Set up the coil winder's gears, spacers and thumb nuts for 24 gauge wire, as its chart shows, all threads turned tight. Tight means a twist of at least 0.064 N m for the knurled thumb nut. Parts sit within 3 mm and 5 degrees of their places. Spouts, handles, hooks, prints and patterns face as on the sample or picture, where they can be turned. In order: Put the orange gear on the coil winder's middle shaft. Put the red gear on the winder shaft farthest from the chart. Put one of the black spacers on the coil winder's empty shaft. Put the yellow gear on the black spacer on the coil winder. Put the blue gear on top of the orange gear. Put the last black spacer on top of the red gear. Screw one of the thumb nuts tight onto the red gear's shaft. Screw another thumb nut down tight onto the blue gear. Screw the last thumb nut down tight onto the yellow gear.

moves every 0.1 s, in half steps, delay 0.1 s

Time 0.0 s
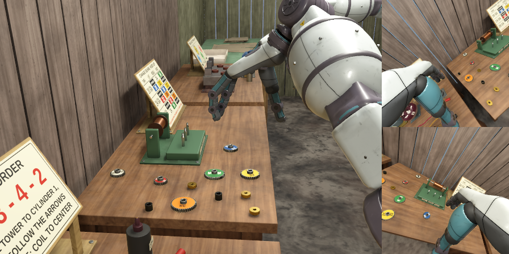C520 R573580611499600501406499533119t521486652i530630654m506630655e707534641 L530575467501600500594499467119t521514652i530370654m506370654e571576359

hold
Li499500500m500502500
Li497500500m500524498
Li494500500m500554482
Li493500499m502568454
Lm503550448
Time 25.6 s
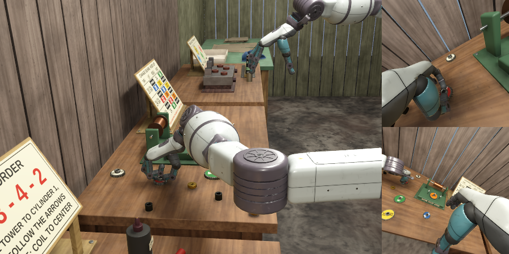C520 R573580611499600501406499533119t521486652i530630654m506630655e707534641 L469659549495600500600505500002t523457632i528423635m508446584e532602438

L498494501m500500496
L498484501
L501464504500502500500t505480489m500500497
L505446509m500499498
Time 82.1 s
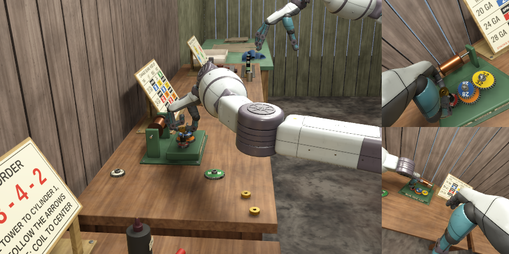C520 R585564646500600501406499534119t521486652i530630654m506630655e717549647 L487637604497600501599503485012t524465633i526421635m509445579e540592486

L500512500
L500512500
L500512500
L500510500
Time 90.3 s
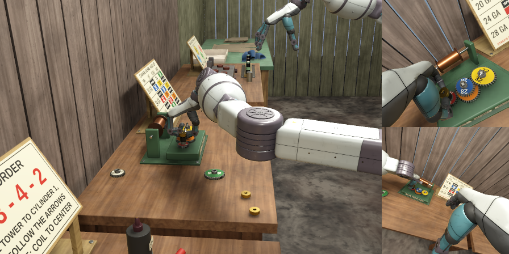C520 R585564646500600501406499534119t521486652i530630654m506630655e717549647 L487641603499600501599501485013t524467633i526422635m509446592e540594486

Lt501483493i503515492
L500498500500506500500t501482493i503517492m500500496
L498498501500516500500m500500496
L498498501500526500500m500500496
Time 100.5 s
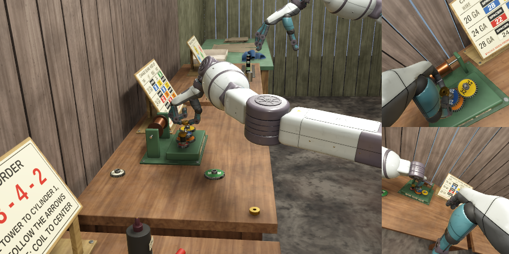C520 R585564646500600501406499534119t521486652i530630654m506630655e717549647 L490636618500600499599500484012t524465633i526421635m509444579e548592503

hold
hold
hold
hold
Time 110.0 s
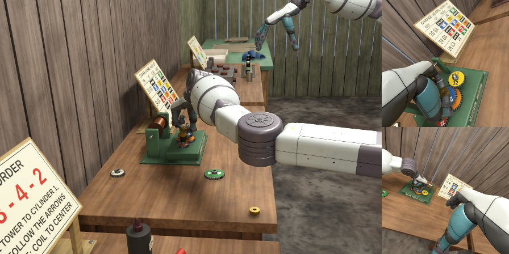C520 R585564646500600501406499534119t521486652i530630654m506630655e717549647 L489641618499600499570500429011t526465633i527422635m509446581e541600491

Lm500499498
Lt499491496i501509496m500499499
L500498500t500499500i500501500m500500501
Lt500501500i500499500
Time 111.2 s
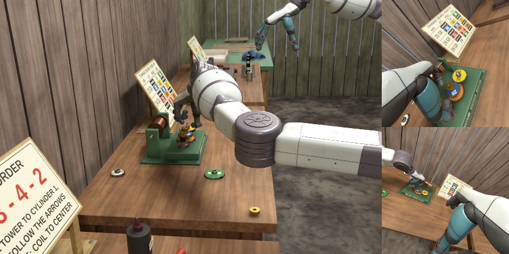C520 R585564646500600501406499534119t521486652i530630654m506630655e717550647 L495633603499600500572501431027t525476633i525410635m509446588e536596476

L540504392499486498500m500500505
L543508393499482498500m500500504
L543512393499478496500e489502403
L543512395499476496500e493498410
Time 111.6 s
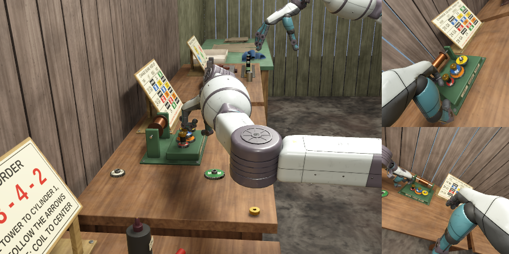C520 R585564646500600501406499534119t521486652i530630654m506630655e717550648 L503634583499600501580501439026t524474634i525410635m509446593e532597453

L543512393497476499500e497498415
L543514393497474499500e501500413
L541512394499474496500
L541512394499472496500
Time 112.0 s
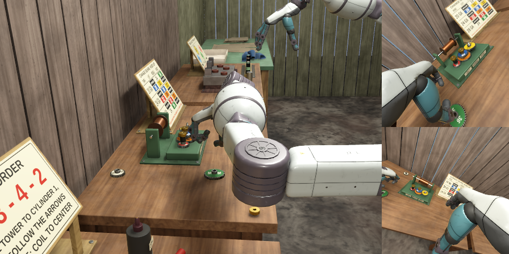C520 R585564646500600501406499534119t521486652i530630654m506630655e717549647 L513637559499600501590501457026t524474634i525410635m509446593e532598434

L543514393497472499500
L543514395497472499500e512498427
L541512394497472499500e514498428
L541512394497472497500e516500427
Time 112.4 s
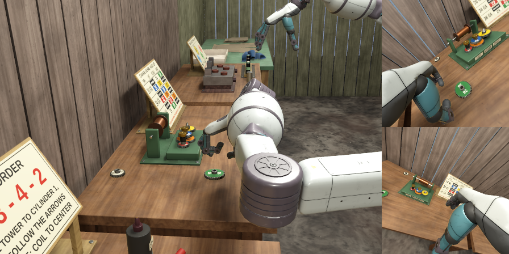C520 R585564646500600501406499534119t521486652i530630654m506630655e717550647 L522639537499600501597501476026t524474634i525410635m509446593e535599417

L543512393497474497500e519504424
L543514393497474499500e523500423
L543516393497476499500
L541520396497478499500
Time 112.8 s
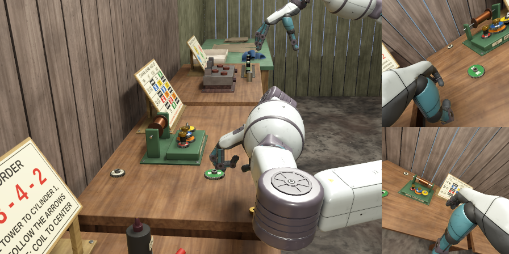C520 R585564646500600501406499534119t521486652i530630654m506630655e717549647 L531642514499600501600501494026t525474634i525410635m509446593e540599401

R500500500 L540528398497482497500
L537538408497484497500e534516425
L530548425499488498500e534518438
L519550449e527520455
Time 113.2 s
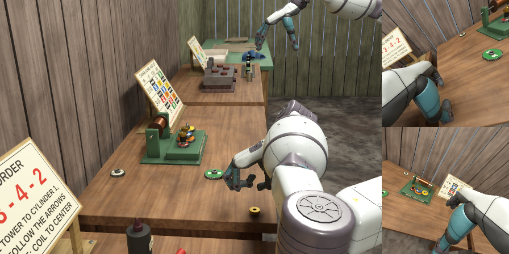C520 R585564646500600501406499534119t521486652i530630654m506630655e717550647 L538648498500600501600500503026t525474634i525410635m509446593e547603385

L509542476497498499500e513516475
L504528492
L500514500
hold
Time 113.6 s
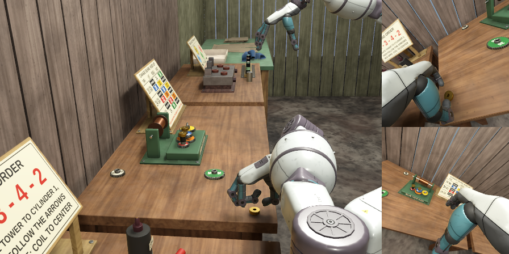C520 R585564646500600501406499534119t521486652i530630654m506630655e717550647 L539655495500600500600500504026t525474634i525410635m509446593e549606382

hold
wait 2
L500500500
hold
hold
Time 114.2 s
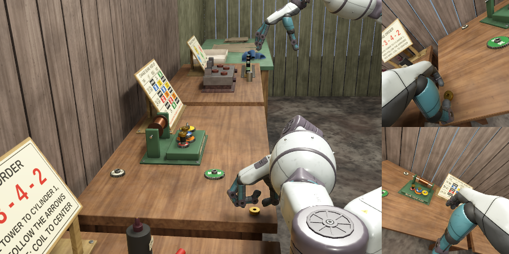C520 R585564646500600501406499534119t521486652i530630654m506630655e717549647 L539655495500600500600500504026t525474634i525410635m509446593e549606382

L502512499t500496500i501503500
L503526501t500494500i501505500
L503532501
L501528502i500505500
L500518500i500505500
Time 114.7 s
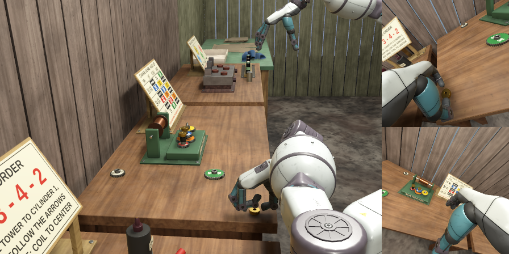C520 R585564646500600501406499534119t521486652i530630654m506630655e717549647 L539660495500600500600500504018t525469634i526415635m509446593e549609382

Lt499499499i500505500
Lt500498499i501505500
Lt500497500i501505500
Lt500496500i500501500
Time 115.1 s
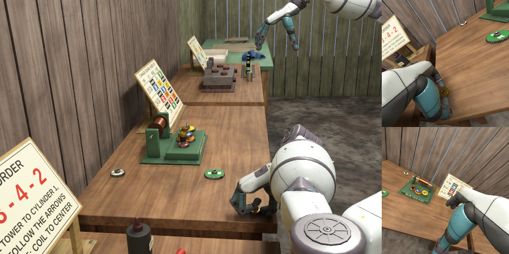C520 R585564646500600501406499534119t521486652i530630654m506630655e717549647 L539661495500600500600500504014t524467633i526420635m509446593e549610382

Lt500498499i500502499m500500499
Lt501495497i501505497m500500496
Lt501493497i502509496
Lm500500496
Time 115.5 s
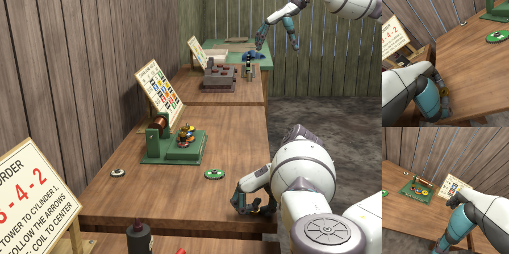C520 R585564646500600501406499534119t521486652i530630654m506630655e717549647 L539661495500600500600500504012t525465632i526421635m509446590e549610382

Lt500492498i501510497m500500496
Lm500500496
Lm500500496
L500498500m500500496
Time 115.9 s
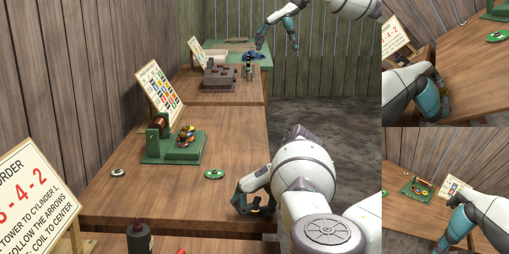C520 R585564646500600501406499534119t521486652i530630654m506630655e717549647 L539661495500600500600500504011t525465633i526422635m509446586e549610382

L500490500
L500478500m500500496
L499460504e496476506
L496444514e489468516
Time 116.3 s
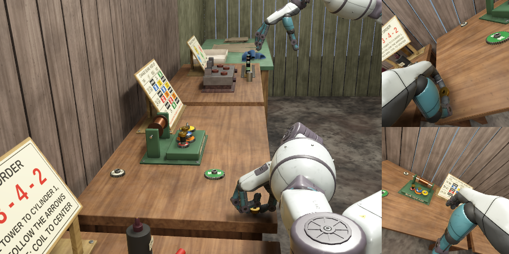C520 R585564646500600501406499534119t521486652i530630654m506630655e717549647 L539657495500600500600500504011t524465633i526422636m509446581e549607382

L488432533m500499498e477466539
L482430554e467464559
L475440578500502500500e462450576
L469456592500504500500e463446590
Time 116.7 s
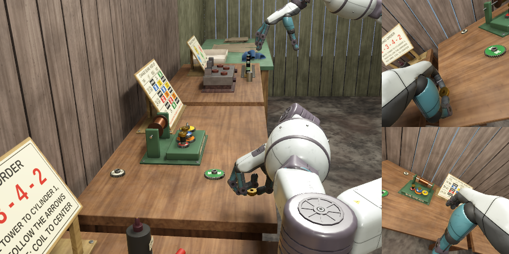C520 R585564646500600501406499534119t521486652i530630654m506630655e717549647 L537644503500600501600500504012t524465633i526422636m509445579e543599394

L466472600500504500500e464460596
L464482602500504500500e468476595
L465490604500504500500e471490598
L465492604503504501500e477496596
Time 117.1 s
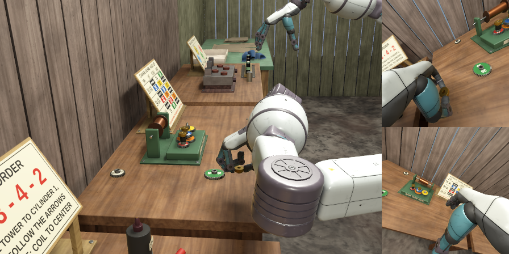C520 R585564646500600501406499534119t521486652i530630654m506630655e717549647 L528638527501600500600499501012t524465633i526422636m509445579e536592415

L465494604503506501500e482496592
L463490605503506501500e487496593
L465492604501506502500e490494590
L465492604501506502500e493496589
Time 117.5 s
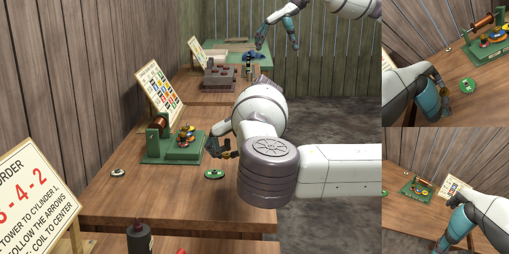C520 R585564646500600501406499534119t521486652i530630654m506630655e717549647 L522637547501600500600499498012t524465633i526422636m509445579e532591435

L465492604503506501500e498496589
L463492605503506501500e501498586
L462492603503506503500e505498591
L465494604501506504500e509496592
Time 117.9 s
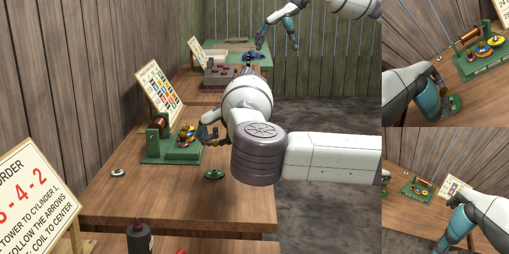C520 R585564646500600501406500534119t521486652i530630654m506630655e717549647 L513635571501600500600499493012t524465633i526422636m509445579e533590455

L465492604503506501500e514494592
L463492605503506501500e518494593
L462492603503506501500e522498592
L463494605e528500598
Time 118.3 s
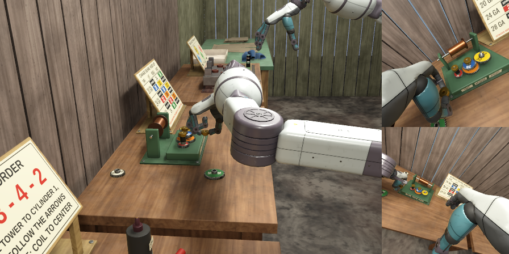C520 R585564646500600501406499534119t521486652i530630654m506630655e717549647 L506633591502600500599498489012t524465633i526422636m509445579e537588475

L463494605503504503500e533500601
L463494605503504503500e541498604
L462496603501504504500e550500608
L464500602501504504500e560502613
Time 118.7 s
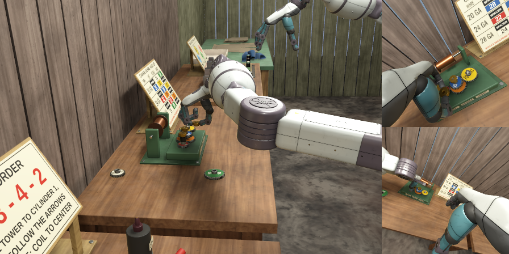C520 R585564646500600501406500534119t521486652i530630654m506630655e717549647 L499632613502600500599498486012t524465633i526422636m509445579e546588499

L469508590e562510606
L474514574e561510589
L480520549
L487520525
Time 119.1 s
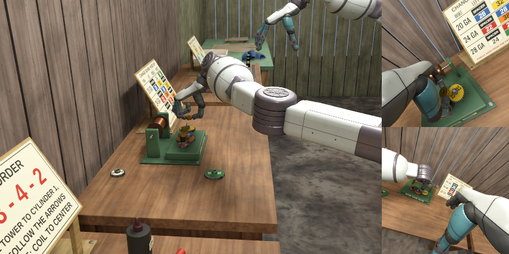C520 R585564646500600501406500534119t521486652i530630654m506630655e717549647 L493633630502600499599498485012t524465633i526422636m509445579e559589519

L494516506
L498508501
hold
hold
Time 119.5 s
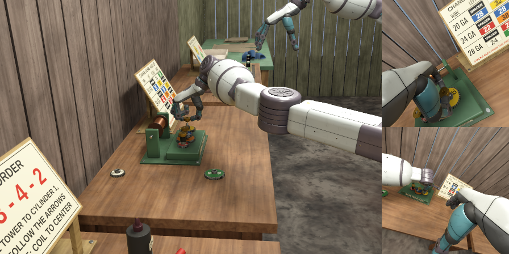C520 R585564646500600501406499534119t521486652i530630654m506630655e717549647 L492636632500600500599500485012t524465633i526422636m509445579e560591520

hold
hold
hold
hold
L499502498503500501500
